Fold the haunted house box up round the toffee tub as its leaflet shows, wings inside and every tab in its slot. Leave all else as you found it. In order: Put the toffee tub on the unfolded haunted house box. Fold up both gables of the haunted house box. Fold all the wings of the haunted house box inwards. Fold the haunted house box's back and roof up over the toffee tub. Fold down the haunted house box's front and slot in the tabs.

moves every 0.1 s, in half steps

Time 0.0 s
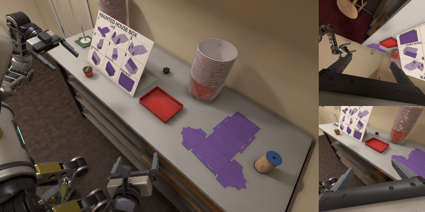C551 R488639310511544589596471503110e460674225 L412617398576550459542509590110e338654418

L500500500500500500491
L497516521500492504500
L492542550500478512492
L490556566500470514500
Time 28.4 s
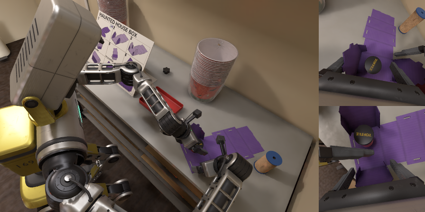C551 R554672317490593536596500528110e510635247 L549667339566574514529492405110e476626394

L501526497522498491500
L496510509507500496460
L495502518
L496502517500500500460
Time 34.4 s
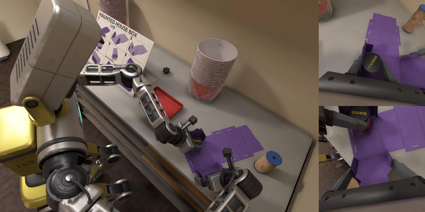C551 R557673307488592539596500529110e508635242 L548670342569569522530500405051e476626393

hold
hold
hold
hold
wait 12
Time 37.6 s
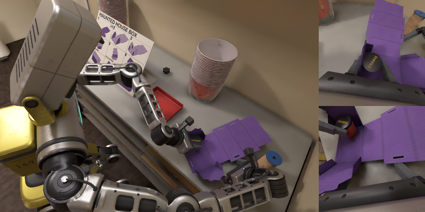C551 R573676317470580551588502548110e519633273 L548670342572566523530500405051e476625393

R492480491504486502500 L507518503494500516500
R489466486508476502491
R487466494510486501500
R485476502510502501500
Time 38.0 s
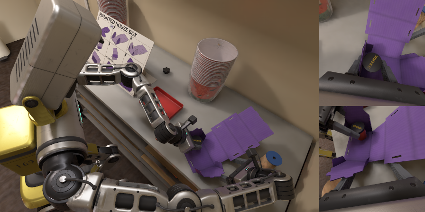C551 R571670315464577553583500556096e520630275 L548670342569569522530499405051e476626393

R484482505511514498491 L502510499501502502500
R482482509515522493500
R478482507520522490486
R475484502520512483500
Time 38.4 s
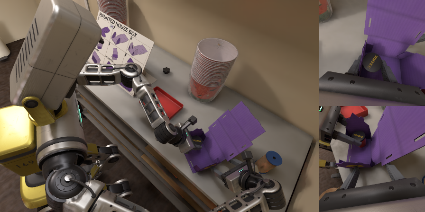C551 R567666316478572565590489543073e514638256 L548670342569569522530500405051e476626393

R476486499519502478485
R476488499518496479500
R479494497514496481496
R488496496512504485500
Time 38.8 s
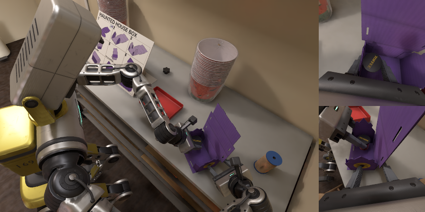C551 R562664316487567573586472542054e507641243 L548670342569569522530500405051e476625393

R494496494511512488496
R496498493510516489500
R497498495508514490500
R498498497506508494500
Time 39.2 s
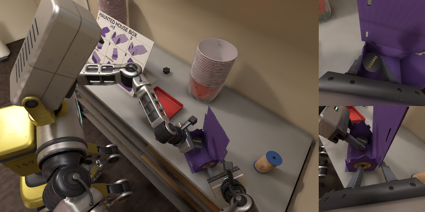C551 R561664315500562578587462531050e500641234 L548670342570569521528500404051e476625393

hold
hold
hold
hold
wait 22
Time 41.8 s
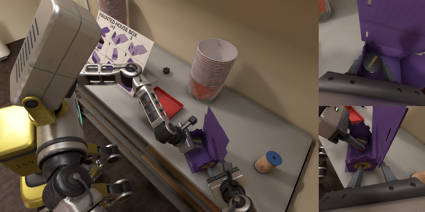C551 R561663315502561579587460529050e499641233 L548670342570569521528500404051e476625393

hold
hold
hold
hold
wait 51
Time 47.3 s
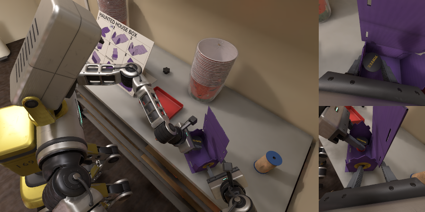C551 R561663315502561579587460529050e499641234 L548670342569569521528500404051e476625393

L502508503
R502502499500500500491 L502506503
R502502499504502488500
R504502500508506476478
R504504500508504471500
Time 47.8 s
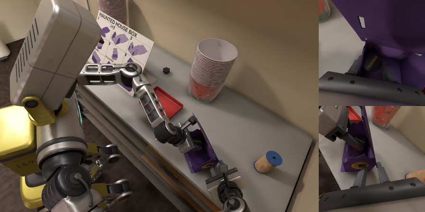C551 R562663315511557581583449525029e497640231 L548670341570569520528500404051e476625393

R507504500506500472490
R508504502505500478500
R504508502503500486500
R501506502502500492500
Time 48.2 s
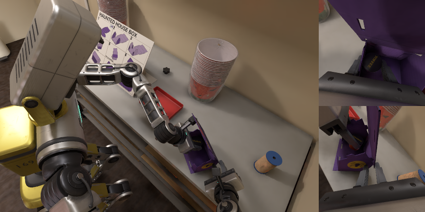C551 R563663315519552583574437522020e494640228 L548670341569569520527500404051e476625393

hold
hold
hold
hold
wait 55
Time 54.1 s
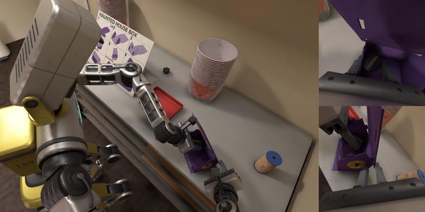C551 R563663315520551584574436522020e493640228 L548670341569569520527500404051e476625394

hold
hold
hold
hold
hold
hold
hold
hold
hold
hold
hold
hold
hold
hold
hold
hold
hold
hold
R500504500
R502502499
R501504497
R499506498
hold
R497506499
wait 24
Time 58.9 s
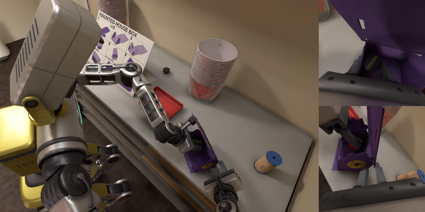C551 R563663315520551584574436521020e493640228 L548670341569569520527500404051e476625394

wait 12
R502502499
R504498500
hold
R503500501
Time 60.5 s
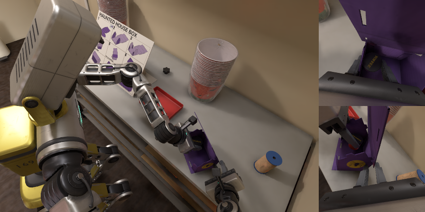C551 R564663315520552583574436522019e494641228 L548670341569569520528500404051e476625393

hold
hold
R500500500
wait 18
L503506505
hold
hold
hold
hold
hold
hold
hold
hold
hold
hold
hold
hold
hold
hold
hold
R501500497
hold
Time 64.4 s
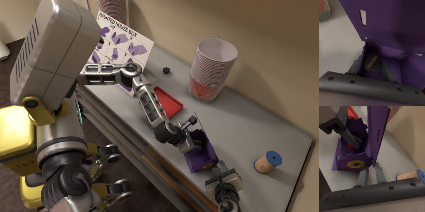C551 R564663315520552583574436522019e494641228 L548670341569569520528500404051e476625393

hold
R499502498
R496504498
R496506498
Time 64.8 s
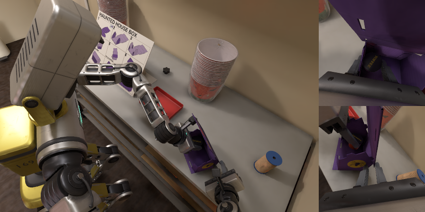C551 R564663315520551583574436522020e494641228 L548670341569569520528500404051e476625393

R496508498
hold
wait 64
R499502498
R503500498 L502506506497496499500
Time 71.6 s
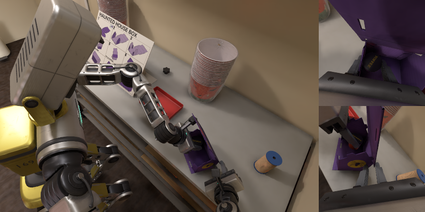C551 R564663315520551584574436522020e493641228 L548670341569569520528500404051e476625393

R503498498498498501500
hold
L503506505
hold
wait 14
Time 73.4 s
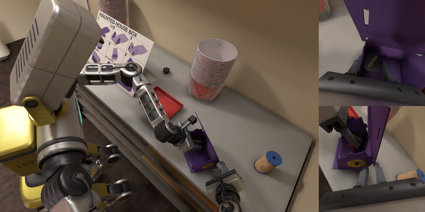C551 R564663314519552583574436523019e494641228 L548670341570569519528499404051e476626394

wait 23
R499500503
R498500504
R496502505
R495504503
R494506502
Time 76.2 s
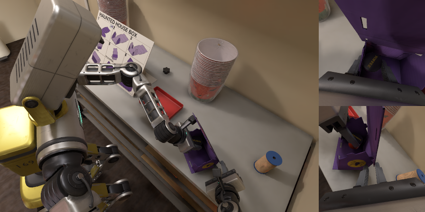C551 R564663314520552583574436522020e494641228 L548670342569569520528499404051e476626394

R494508502
hold
hold
hold
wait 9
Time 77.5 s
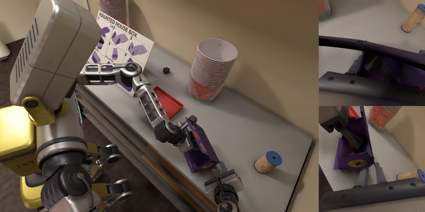C551 R563663314520551583574436522020e493641228 L548670342569569520528499404051e476626394

hold
hold
hold
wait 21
R499500503500500500492
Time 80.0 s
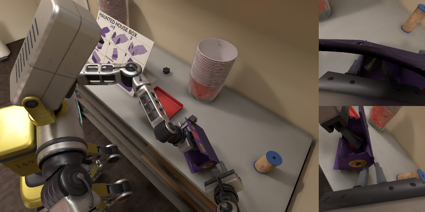C551 R563663314520551583574436522020e493641228 L548670342569569520528499404051e476626394

R502496506500500500487
R502496506
R503498505499498503495
hold
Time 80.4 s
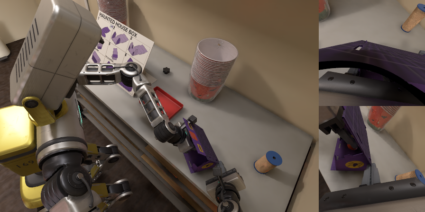C551 R564662315520551583574436521001e494641229 L548670342569569519528499404051e476626394

hold
R498504501
R498506501
hold
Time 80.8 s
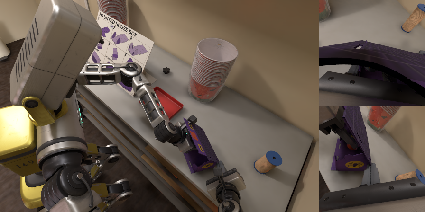C551 R565662315520551584574436521001e494641229 L548670342569569520528499404051e476625394

hold
hold
hold
R498506501498500501500
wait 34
L502506503500496500519
hold
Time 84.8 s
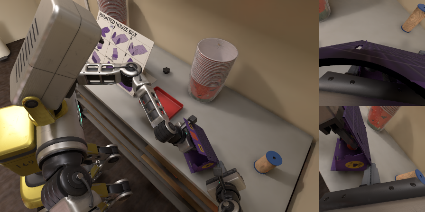C551 R565662315520551584574436521001e494641229 L548670342569569520528499404051e476626394

hold
L502500499
L491488496
L464460488500502500500
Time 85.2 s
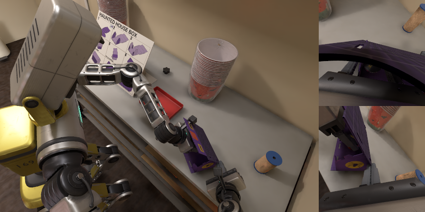C551 R565662315520551584574436521001e494641229 L547670342569569521529499404070e476625394

L441438485503504501489e498474515
L433430495506506501500e497470521
L436434515509510504465e492462536
L440440540513516506500
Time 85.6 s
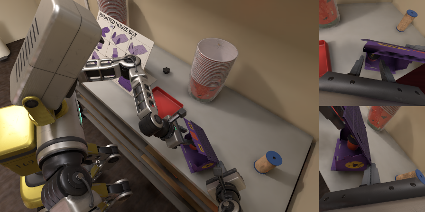C551 R564662315520551584574436521001e494641229 L534656341569569519524503403029e475618399

L452442554515520509481
L475432549510522515500
L495426537501522521500
L512422523493522523500
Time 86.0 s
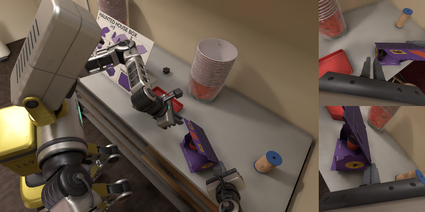C551 R564662315520551584574436521001e494641229 L527642351565575513507511401010e470609412

L522422512488520526490
L527424504487518525500
L527436487491520523500
L528464451495520518500
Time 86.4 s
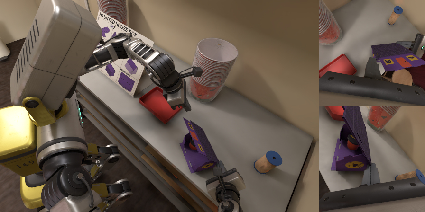C551 R564662315520551584574436521001e494641229 L532627352552585499493503400000e469603410

L531488419498518511500
L532502404500516507500
L525504420500512504500
L513504456501506502500
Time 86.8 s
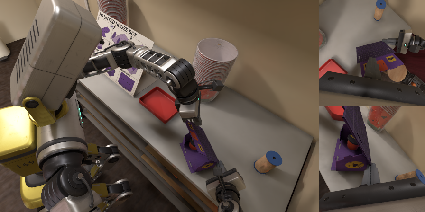C551 R564662315520551584574436521001e494641229 L539624333542590490478500402000e473600391

hold
hold
hold
hold
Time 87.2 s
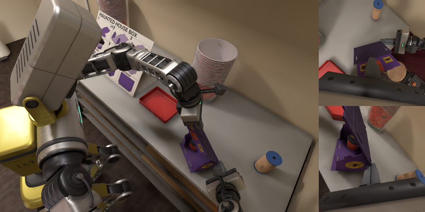C551 R564662315520551584574436521001e494641229 L539624332543590490478500402000e473600389

L479524490499500498500
L456546478e505532530
L448556474500500496500
L452556473498500494500
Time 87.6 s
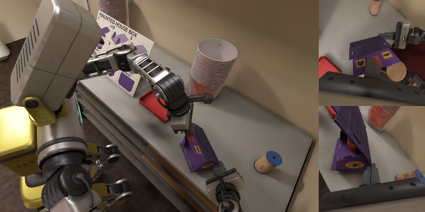C551 R564662315520551584574436521001e494641229 L531632328545589490478500402000e474605394

L463562471498500494500
L476570470497500492500
L489574471496502490500
L500574474497502488500
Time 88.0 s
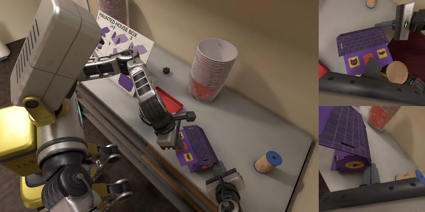C551 R564662315520551584574436521001e494641229 L526647322551585488478500403000e475612396

L512574478498500489500
L523574483496500490500
L532570494497500492500
L537562502e504540495
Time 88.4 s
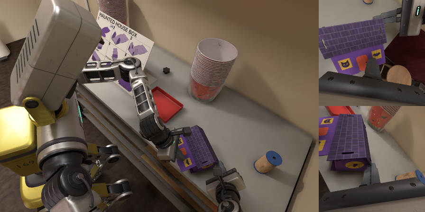C551 R564662315520551584574436521001e494641229 L530663319557581487478500403000e476620394

L540544508
L537526510
L523514507
hold
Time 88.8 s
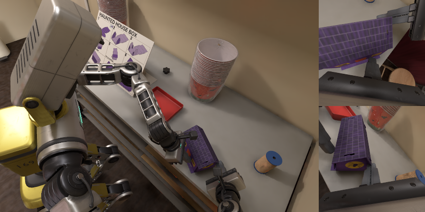C551 R564662315520551584574436521001e494641229 L537669320557581487477500403000e476625393

hold
hold
R500506500500500496500 L504504502
R500506500501500490500 L504508502
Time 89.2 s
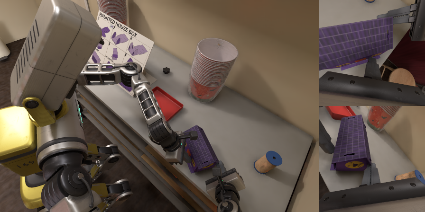C551 R564662315521550584572434521001e494641228 L537670320557581487477500403000e476625393

R500506500501500487500 L504510502
R500504500501500487500 L504506502
R500504500503500486500 L504506502
R500504500503498486500 L504508502
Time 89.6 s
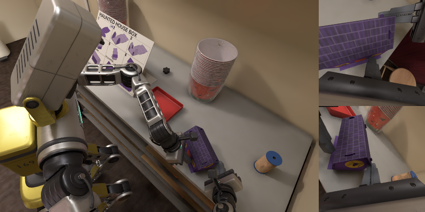C551 R564662315526545585566427518001e492641226 L537672320557581487477500403000e476626393

L504508502
R500506500 L504510502
L504508502
hold
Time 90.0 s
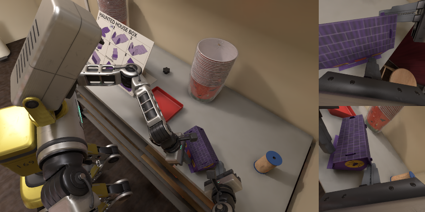C551 R564662315527545585565426519001e491641226 L537673320557581487477500403000e476626393

hold
hold
L493482500500500500500
L483458499
L484436505
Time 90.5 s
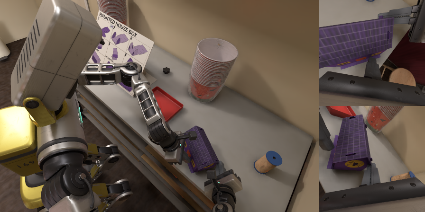C551 R564662315526545585565426519001e491641226 L536669320558581487477500403000e476624394

L494430513
L512444519
L526470519
L529498512
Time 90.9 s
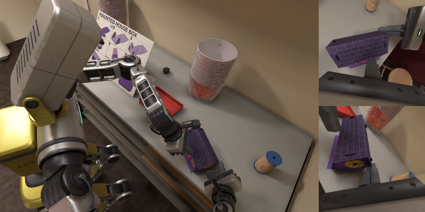C551 R564662315526545585565426519001e491641226 L536657323557581487477500403000e475618396

L523516507
L514518503
L508512502
L504510500
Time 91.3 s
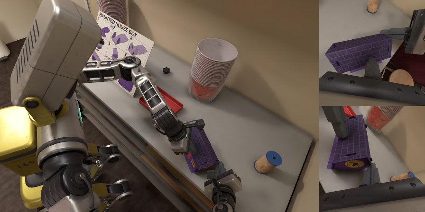C551 R565662315527545585565426519001e491641226 L541659325558581486477500403000e475619396

hold
hold
L496498498
R498504501501498497515 L491492496501502502500
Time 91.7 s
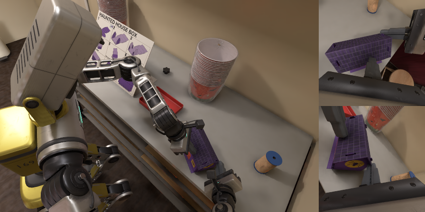C551 R565662315527545585565426519001e491641226 L540659325557581487477500403000e475619396

L492492498
hold
R501498502501500497500 L499498498
R498496497501500497504 L496494500500500500535
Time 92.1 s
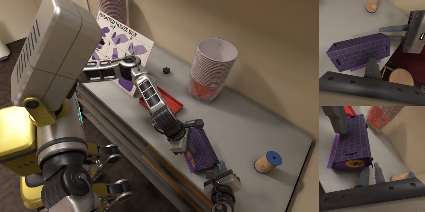C551 R564662315527545585564426519020e491641226 L539658324557581487477500403000e475618396

R492486477 L477468505e497492514
R489474453500498500540 L459440510500500500540
R499466442500486500540 L449428513500500500535
R510468444500476500520e512496507 L452432514500500500500
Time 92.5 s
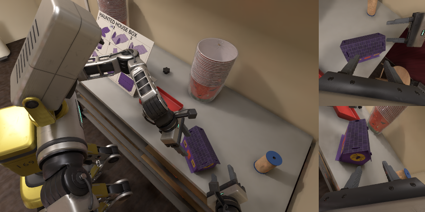C551 R563657305521545587562425523061e488637223 L530645327557581486476500403070e474614400

R510478467500482500500 L472460508
L489486502
hold
hold
